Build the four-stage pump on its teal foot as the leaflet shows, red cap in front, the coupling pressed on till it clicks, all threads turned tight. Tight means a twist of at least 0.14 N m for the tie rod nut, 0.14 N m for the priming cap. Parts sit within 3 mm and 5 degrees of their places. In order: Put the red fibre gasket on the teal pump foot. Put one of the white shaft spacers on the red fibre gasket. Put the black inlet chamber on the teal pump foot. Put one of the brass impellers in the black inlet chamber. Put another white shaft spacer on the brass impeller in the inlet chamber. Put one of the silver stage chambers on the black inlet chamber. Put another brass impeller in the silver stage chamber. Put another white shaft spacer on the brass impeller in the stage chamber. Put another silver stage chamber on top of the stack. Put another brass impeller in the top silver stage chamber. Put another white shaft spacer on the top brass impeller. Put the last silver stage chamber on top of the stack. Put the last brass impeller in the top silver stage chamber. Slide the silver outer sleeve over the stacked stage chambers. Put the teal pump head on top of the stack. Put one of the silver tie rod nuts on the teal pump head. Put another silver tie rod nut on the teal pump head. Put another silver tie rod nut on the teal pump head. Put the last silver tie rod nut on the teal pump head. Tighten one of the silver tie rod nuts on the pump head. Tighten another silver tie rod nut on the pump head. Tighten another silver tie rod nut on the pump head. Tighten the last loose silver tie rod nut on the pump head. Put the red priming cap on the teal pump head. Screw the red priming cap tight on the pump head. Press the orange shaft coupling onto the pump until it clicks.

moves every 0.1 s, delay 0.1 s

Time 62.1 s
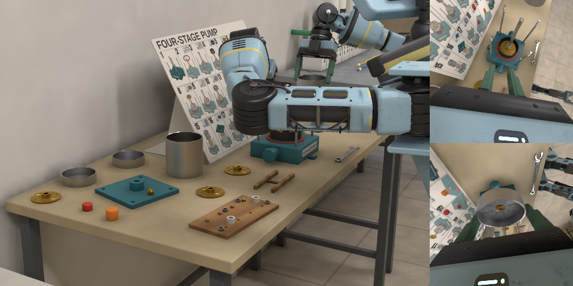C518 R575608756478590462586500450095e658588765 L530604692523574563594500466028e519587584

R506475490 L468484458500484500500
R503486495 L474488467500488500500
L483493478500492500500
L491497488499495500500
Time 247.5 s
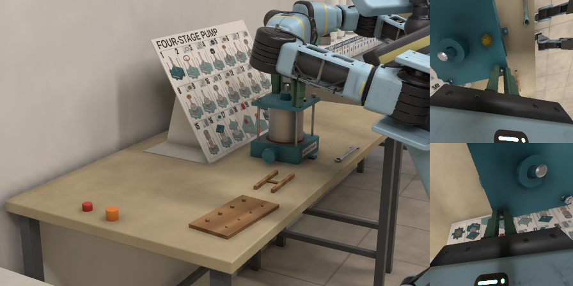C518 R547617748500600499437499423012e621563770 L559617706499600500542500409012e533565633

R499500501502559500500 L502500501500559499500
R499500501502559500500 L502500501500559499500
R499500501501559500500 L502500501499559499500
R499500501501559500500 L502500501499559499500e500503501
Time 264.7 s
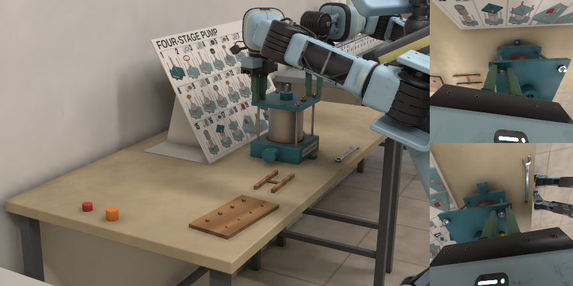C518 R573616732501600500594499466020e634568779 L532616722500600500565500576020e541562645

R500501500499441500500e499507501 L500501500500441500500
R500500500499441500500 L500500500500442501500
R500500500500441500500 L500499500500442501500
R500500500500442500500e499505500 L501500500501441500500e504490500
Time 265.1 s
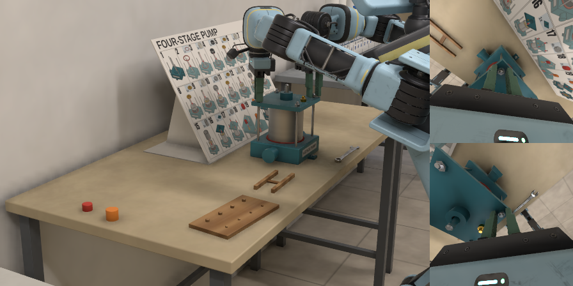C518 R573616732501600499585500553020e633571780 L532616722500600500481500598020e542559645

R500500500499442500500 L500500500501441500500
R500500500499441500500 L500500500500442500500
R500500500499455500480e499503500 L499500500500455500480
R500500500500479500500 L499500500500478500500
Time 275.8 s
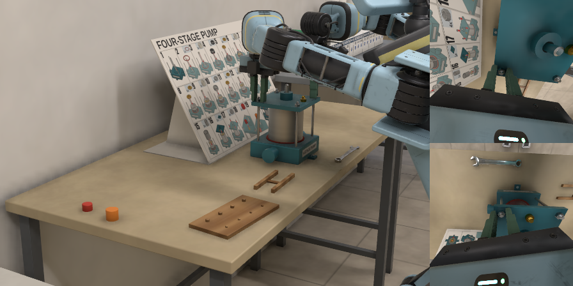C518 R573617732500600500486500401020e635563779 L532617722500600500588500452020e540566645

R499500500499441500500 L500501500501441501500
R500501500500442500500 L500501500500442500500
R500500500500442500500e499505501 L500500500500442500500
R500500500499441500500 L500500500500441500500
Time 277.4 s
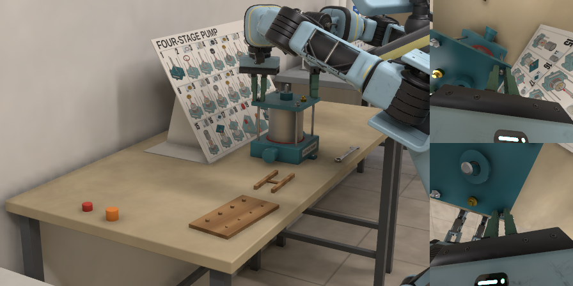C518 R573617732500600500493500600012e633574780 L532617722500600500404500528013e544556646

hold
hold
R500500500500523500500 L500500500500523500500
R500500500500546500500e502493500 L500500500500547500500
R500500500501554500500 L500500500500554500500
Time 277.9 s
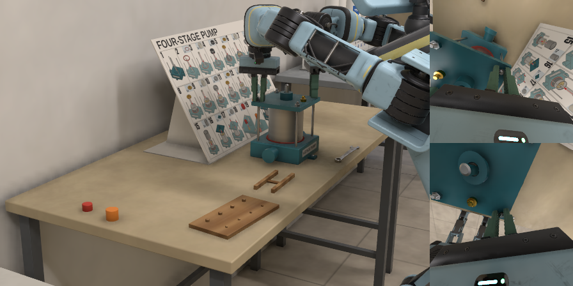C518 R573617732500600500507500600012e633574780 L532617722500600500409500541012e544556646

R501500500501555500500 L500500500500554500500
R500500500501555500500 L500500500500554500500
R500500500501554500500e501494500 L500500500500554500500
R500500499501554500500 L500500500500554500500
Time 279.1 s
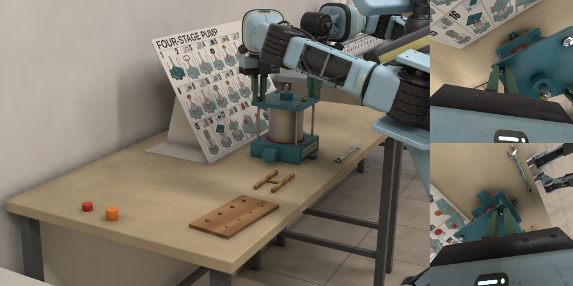C518 R573617732501600500554499416012e634566779 L532617722500600500598500522012e540565645

R499500500501554501500e502490498 L500500500499554500500
R499500500501554500500 L500500500499554500500
R499500500501555500500 L500500500500555500500
R499500500501555500500 L500501500500555500500e500500501
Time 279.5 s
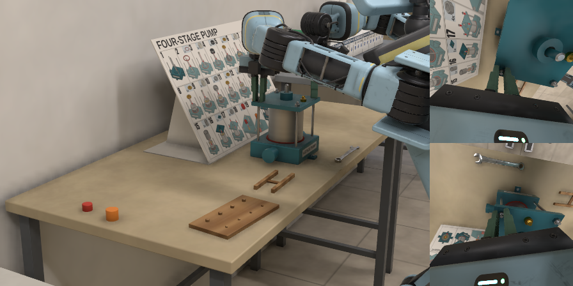C518 R573617732500600499485499401012e635563779 L532617722500600500587500451012e539567645

R499500500501554500500 L500501500500554500500
R499500501502554500500e501490497 L500501500500554500500
R499500501502554500500 L500501500499555500500
R499500501501555500500 L500501500499555500500
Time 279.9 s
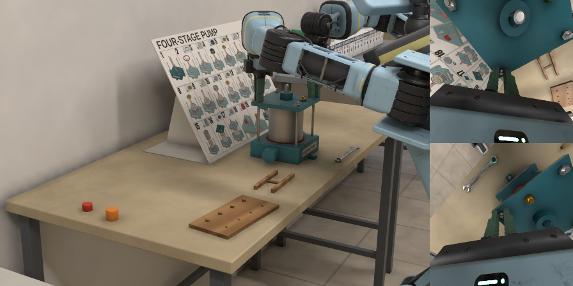C518 R573617732500600499411500454012e636559778 L532617722500600500512500401012e539568645

R500500501501551500500 L500501500500551500500
R500500501501532500500e500492497 L500501500500532500500
R500500500500512499500 L500501500499512500500
hold
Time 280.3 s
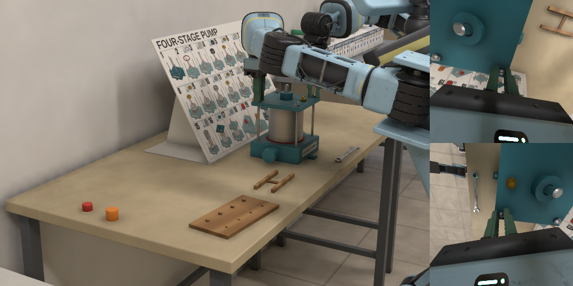C518 R573617732500600500402500519013e636556777 L532617722500600501448500415013e539569645

R500500500500502500500
hold
hold
R500500500500501500510 L500501500500501500510
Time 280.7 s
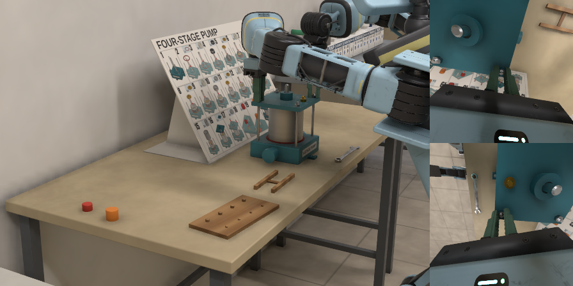C518 R573617732500600500402500521013e636556777 L532617722500600500447500415013e539569645

R500500500500501500508 L500501500500501500508
hold
hold
R500499500 L500499500
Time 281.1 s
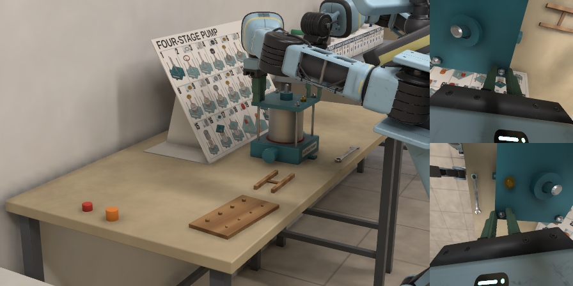C518 R573617732500600500402500522021e636556777 L532617722500600500446500416021e539569645

R500493500 L500493500
R499487501500499500500 L501485499500499500500
R497483505500494500500 L505481494500495500500
R492482510500486500500 L511483487500489500500
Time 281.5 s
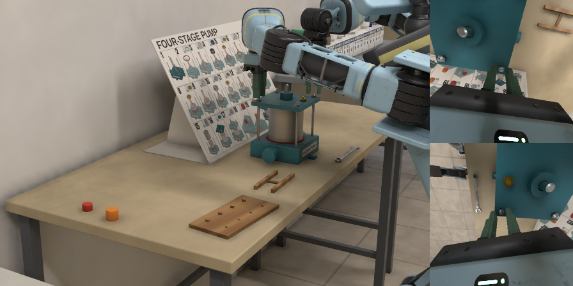C518 R573613732500600500402500520021e637555777 L533613721500600500447500415021e539567645

R484486519500474500500 L523487476500478500500e490478474
R476493526499462500500 L534492467500468500500e489473468
R471497526499457500500 L542497472500465500500e493480474
R467499522500456500500 L545501483500466499500e500486490
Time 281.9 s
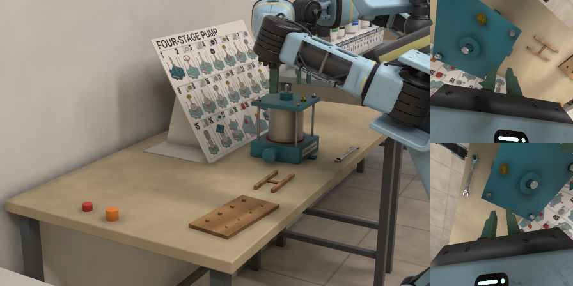C518 R565608741500600499403500475021e635556776 L544608710499600500482500402021e536559635

R465501516500457500500 L538502490500473499500
R464502510500460501500 L526501495500482499500
R471502505500469501500 L513501498500491499500
R481501502501480501500
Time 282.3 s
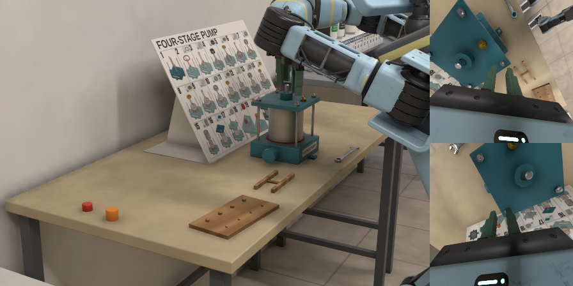C518 R550608747501600499435500424021e624561772 L559608707500600500517500401021e536554632

R491501501501490500500 L501500500
hold
hold
hold
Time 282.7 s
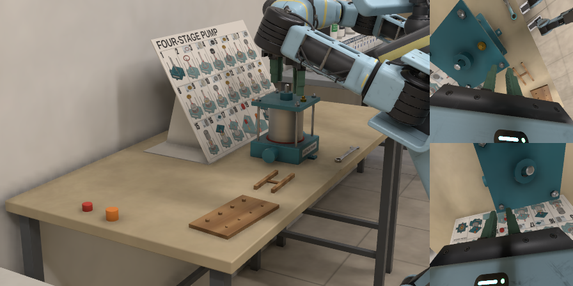C518 R546608748501600500446500416021e620562769 L559608706500600500518500402021e536554632

hold
R500505500500500501500 L499506499
R500511500 L499512499
R500515500 L499515499
R500515500 L499516499
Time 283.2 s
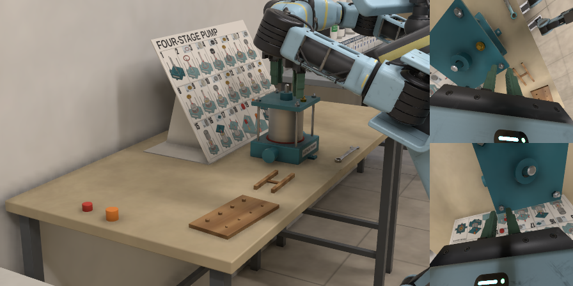C518 R546611748500600500446500416021e620563770 L559611706500600500518500402021e536555632

R501513500 L499514499
R500510500500500500479 L500510500500500500479
hold
R500502500
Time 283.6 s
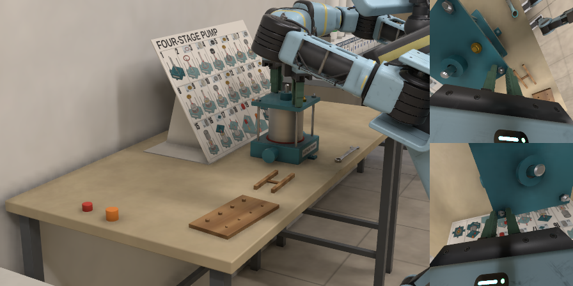C518 R546616748500600500446500416020e620565771 L559616706500600500518500402021e534558632

hold
R500502500500503500500 L500501500499503500500
R500502500500519500500 L500501500499519500500
R500502500500535500500 L500501500500536500500
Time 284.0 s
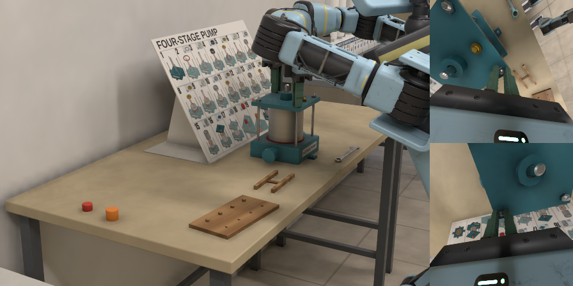C518 R546616748500600500445500417013e620565771 L559617706500600500517500401013e535558633

R500502500500543500500 L500501500500544500500e498507501
R500502500500545500500 L500501500500546500500
R500501500500546500500 L500501500500546500500
R500501500500546500500 L499501500500545500500
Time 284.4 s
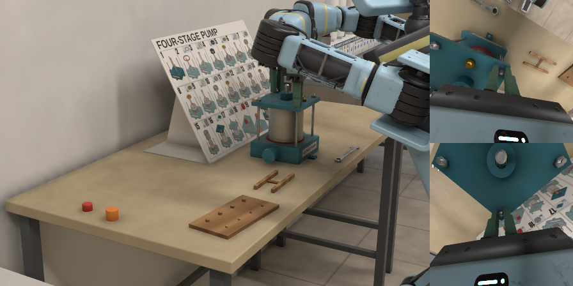C518 R546616748499600500412499453013e621564771 L559617706500600500466500406014e534561633

R500501500500546500500 L499501500500544500500e499506502
R499501500500542499500 L500501500499541500500
R499501500500525499500e499494497 L500501500499526500500
R499501500500508500500 L500501500500510500500
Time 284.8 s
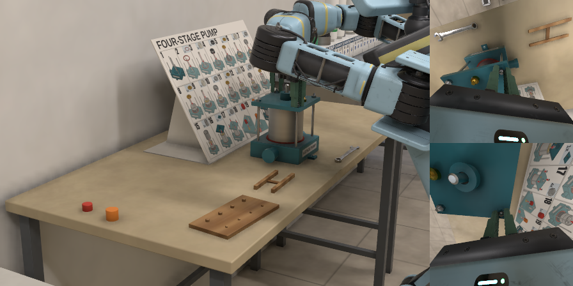C518 R546616748499600500402499520013e621563770 L559617706500600500415500447013e533564633

hold
hold
R499501500500521500500
R499501500501540500500
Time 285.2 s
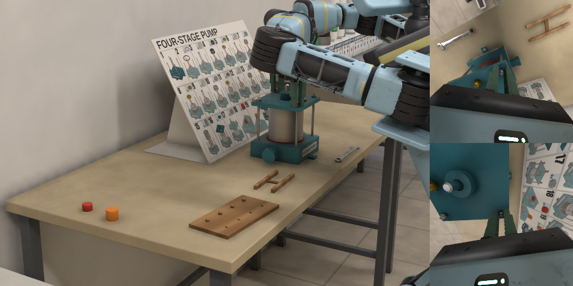C518 R547616748500600500406500535012e621562770 L559617706500600500408500460013e533565633

R499501500501529500500
R499501500500511500500
hold
hold
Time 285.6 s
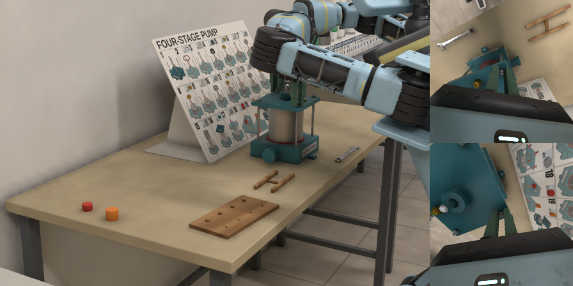C518 R547617748500600500426500567013e621561769 L559617706500600500408500460013e533565633

R499501500500501500510 L500501500500501500510
R499501500500501500507 L500501500500501500507
hold
R500499500
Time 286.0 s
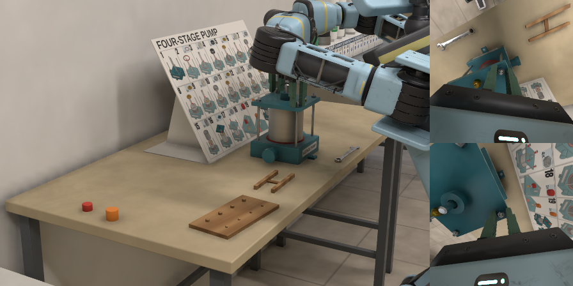C518 R546617748500600500427500568020e621561769 L559617706500600500408500461020e533565633

R500495500 L500497500
R500488500 L500489500
R500476500500497500500 L499475500500493500500
R500464500500491500500 L499461499500481500500
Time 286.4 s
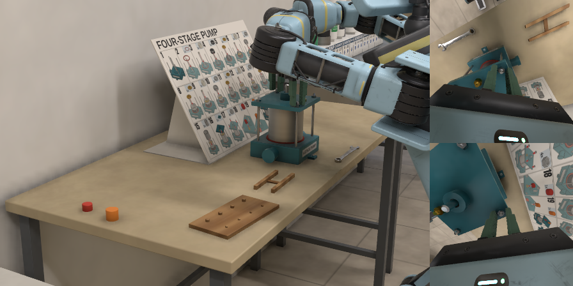C518 R546614748500600500427500568020e621560769 L559615706500600500408500461020e533564633

R505463506500484500500 L493462495500469500500e506474494
R512473516500479500500 L483474487500460500500
R519485530499475500500 L473486480500456500500
R526494542499471500500 L466495475500456500500
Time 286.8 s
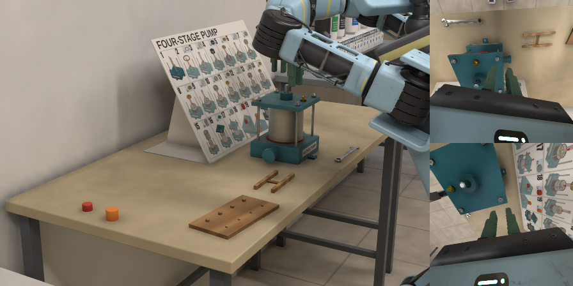C518 R549600751499600500414499550020e624555769 L555600703500600500433500426020e534555629

R532499550500469500500 L462499473500456500500e491494467
R535500552500468500500 L462499472500456500500
R535500552500467500500 L463498472499456500500
R535500553500467500500e533507514 L462499472499455500500
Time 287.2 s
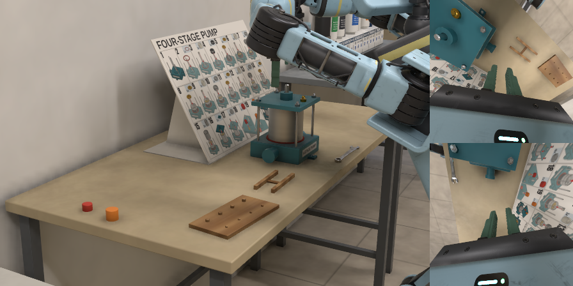C518 R562598772499600499400499506020e638558779 L539599692500600500495500400020e530552615

R535500553500467500500e530505511 L462500472500455500500
R534499553501467500500 L462500471500456501500
R533500551500468500500 L463499471500456501500e499497475
R532500548500470500500 L462499472500456500500e500497478
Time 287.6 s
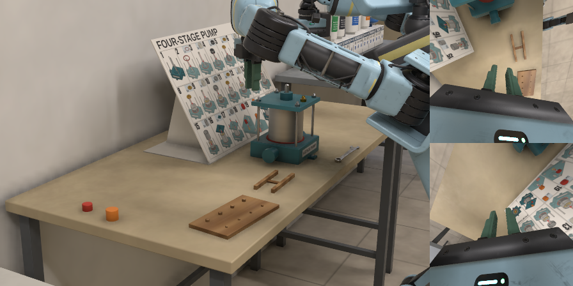C518 R575598793499600500407499463020e652562784 L524598680500600500552500415020e529552602

R525500539501475500500 L463499473500457500500e500499481
R517500526501483499500 L466500474499460500500e501500483
R508499513500491499500 L472500479499467501500
R503500505500497500500 L481500486500478501500
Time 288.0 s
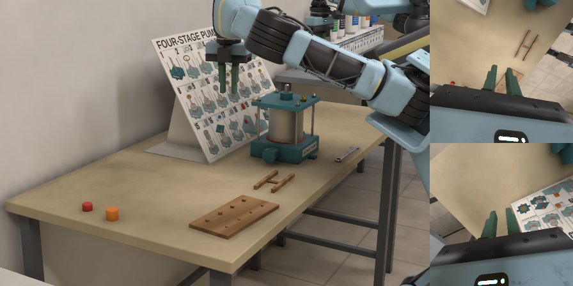C518 R588598813500600500431500427020e658564786 L506598667500600500596500472020e529551593

L490499493500488500500
hold
hold
L500501500
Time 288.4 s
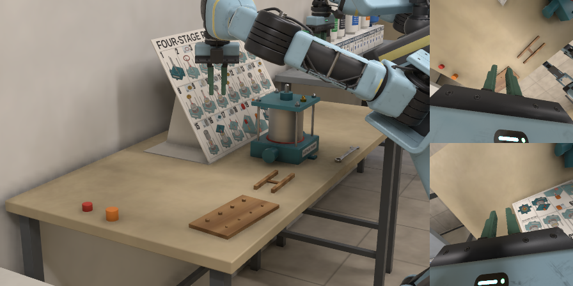C518 R589598814500600500433499425020e658564786 L501598663500600500600500495020e529551591

hold
hold
B501500500
B507504500
B519512500
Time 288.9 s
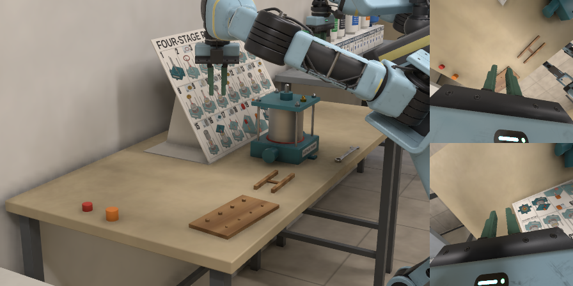C518 R589598814500600500433500426020e658564786 L501598663500600500600500494020e529551591

B532520501
B542525501
B547528501
L499500501500500500500 B547528501
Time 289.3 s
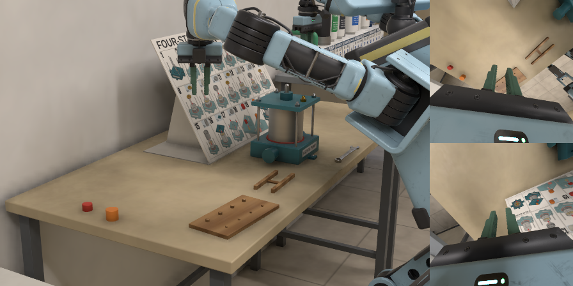C518 R574598814499600500433499425020e643564785 L486598662500600500600500494020e514551591

B541525500
B532519500
B519512500
hold
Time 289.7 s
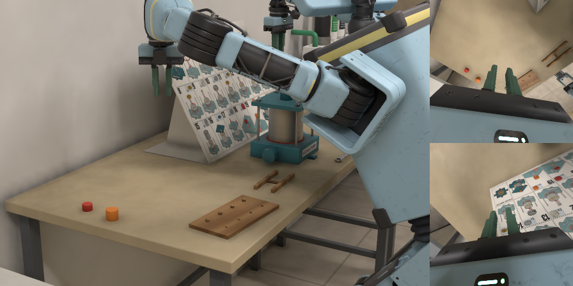C518 R551598813500600500433500425020e621564785 L464598662500600500600500495020e493551590

hold
hold
hold
hold
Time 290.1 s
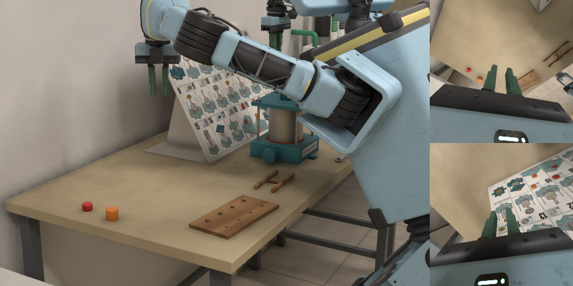C518 R551598813499600500433499425020e620564785 L464597662500600500600500495020e491551590

hold
hold
hold
hold
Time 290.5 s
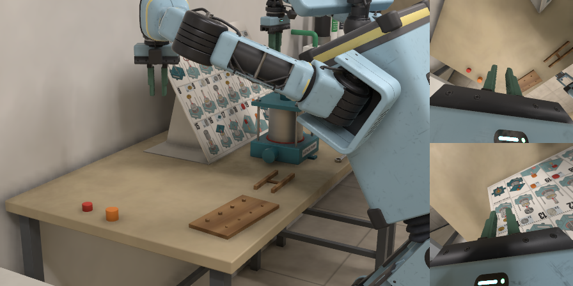C518 R551598813500600500433500425020e620564785 L463598662500600500600500495020e491551590

hold
L496504497500495500520
L492508492500489500500
L486516486500481500500
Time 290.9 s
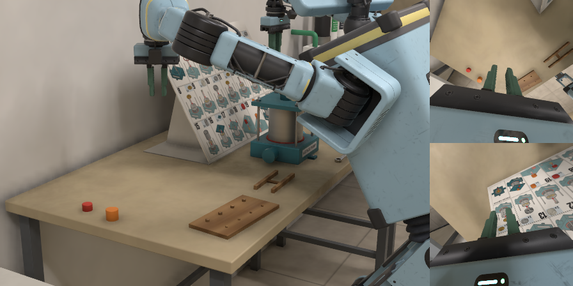C518 R550598813500600500433500425020e620564785 L462598661500600500600500498023e491552590

L479523480500472500500
L474528475500465500500
L472530472500461500500
L471531472500460501500e498510488
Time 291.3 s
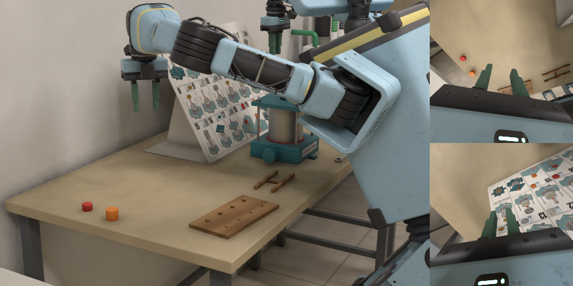C518 R550598813500600500433500425020e620564785 L454608653501600500593500537040e489556585

L471531472500461501500
L471531472500461500500
L471532472500460500500
L471532472499460501500
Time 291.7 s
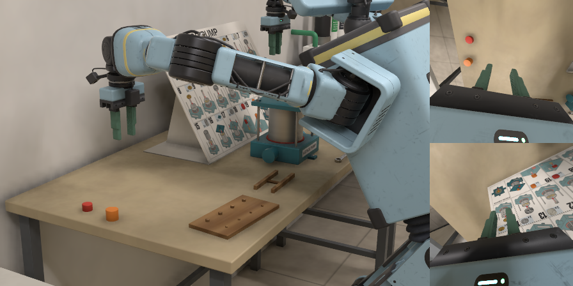C518 R551598813500600500433499425020e620564785 L441622640501600500554499584040e488562580

L471531472499460501500
L471531473500460501500
L472531473500461501500e496515506
L475531476500466501500
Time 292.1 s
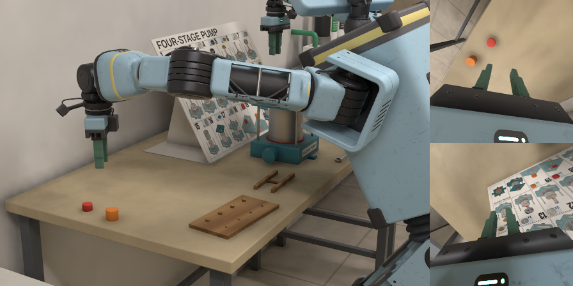C518 R551598813500600500433500425020e620564785 L428636628500600500495500600040e487570580

L479530481500473501500
L488525488500484500500
L496517496500494500500
L499508500
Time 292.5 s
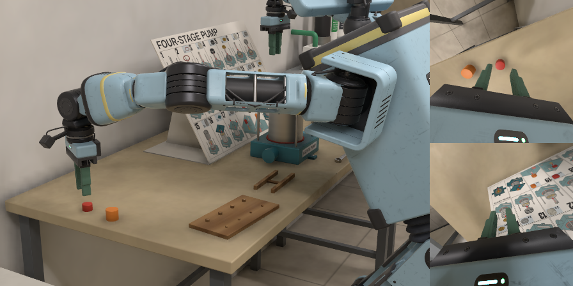C518 R550598813500600500433500425020e620564785 L419649619501600500455500590040e485577583

hold
hold
hold
hold
L504504501
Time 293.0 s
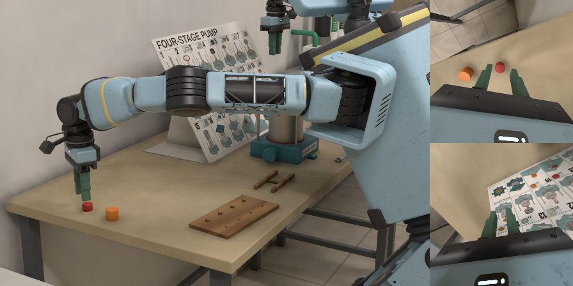C518 R550598813500600500433500425020e620564785 L419651619500600500455500589040e485578584

L507508503499500500500
L506514502
L504519501
L501517500
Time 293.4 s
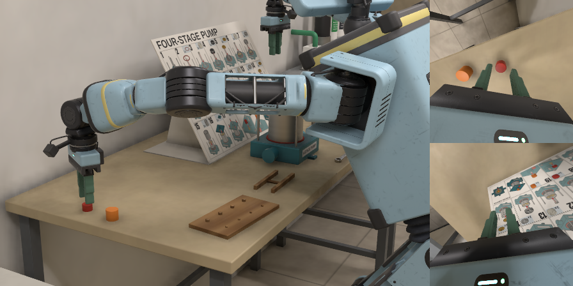C518 R551598813500600500433500425020e620564785 L421654620500600500455501589040e485579583

L500511500500500501460
L500505501
L501502500500500500500
hold
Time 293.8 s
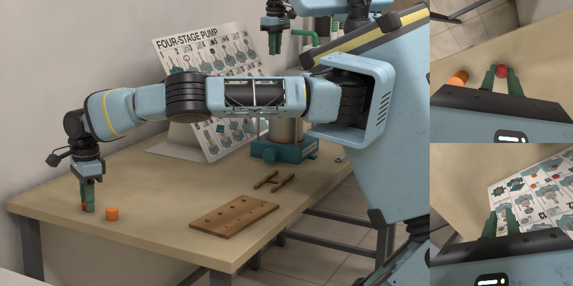C518 R550598813500600500433500425020e619564785 L421660620499600500454500589026e485581583

L500500500
L501493500
L503484502
L513475510500499500500
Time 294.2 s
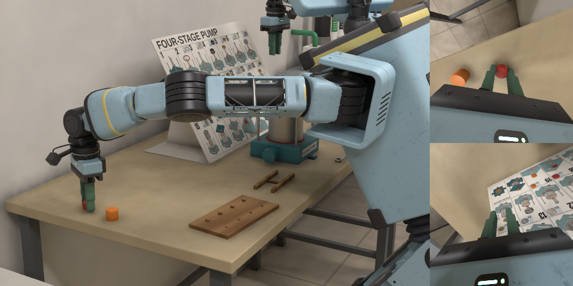C518 R550598813500600500433500425020e620564785 L421658620500600499455500589025e485581583

L525471518e505483484
L536468525500498500500e505481483
L543468531e506478489
L546469533500498499500e505479495
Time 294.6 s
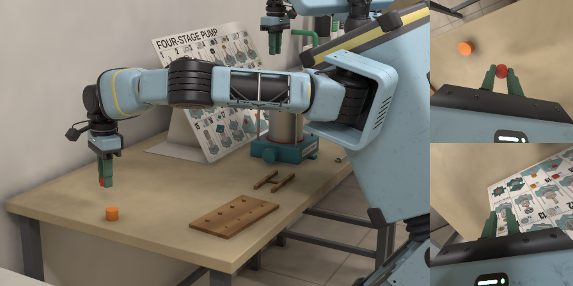C518 R550598813500600500433500425020e620564785 L434644629499600500453500588025e487573577

L547469533500497499500e504479501
L546468534e504480504
L547468533500498499500e504479508
L547468533500497499500e504478512
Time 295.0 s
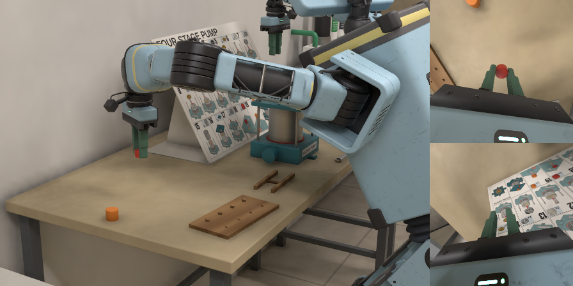C518 R550598813500600500433500425020e620564785 L454631644499600499450500587025e489564576

L547469534e504478516
L546468534500498499500e504479520
L546468533500498499500e506477522
L546469533500498499500
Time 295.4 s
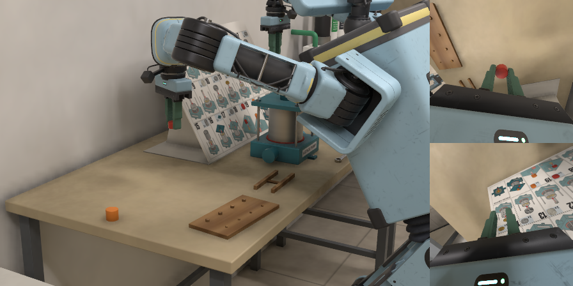C518 R550598813500600500433500425020e620564785 L472618657499600499447500585025e491554583

L546469533501498500500
L543470531501498500500
L538474527500498499500
L528481520500498499500e503495520
